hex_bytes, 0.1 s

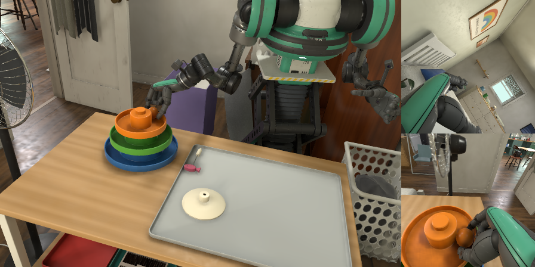R -118 538 955, -31 87 -38, -79 -1 61, 19, tips 15 22 124, 15 68 125, 6 44 67, -10 41 61, -21 40 55. L 520 397 853, -85 -17 -50, -51 4 86, 96, tips 15 12 123, 21 -106 124, 4 -106 125, -13 -107 122, -28 -104 102. Base. Camera 655, 4 54 84, 100 -7 0

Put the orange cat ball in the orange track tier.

800800800800800800CBC8007E78007FF81A7FF800800800800800800800800800800800800800800800000800800800800800800800800800800800800800800800800800800
